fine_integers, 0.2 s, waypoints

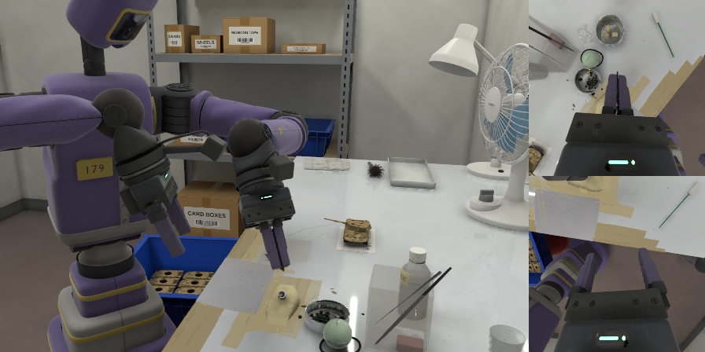R 426 12 147, 19 33 -93, 87 -50 0, 60. L 507 121 118, 59 -9 -80, -31 -94 -13, 1. Camera 971 -195 397, -81 51 -28, 53 85 0
42572,1197,14743,-25134,-14605,-4965,6008,50655,12092,11822,-29149,5344,-9807,146

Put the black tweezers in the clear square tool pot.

42565,1184,14751,-25141,-14610,-4967,6008,51984,13627,13030,-28216,3966,-11518,317
